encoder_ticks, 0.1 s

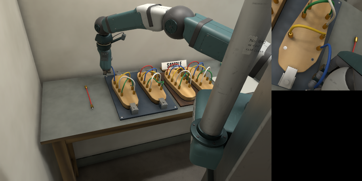R joints -66 72 41 65 -128, 380 616 63, 60 17 -79, -77 -17 -62, 0, tips 16 39 124, 21 54 124, 5 50 122. Torso joints 683. Base. Camera -436 279 612, 77 18 -61, 27 -96 6
1303,2873,2510,2787,587,0,16,39,124,21,54,124,5,50,122,683,0,0,2048

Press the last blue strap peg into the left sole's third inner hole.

1301,2780,2664,2675,680,0,16,40,123,21,50,123,5,50,122,683,0,0,2048
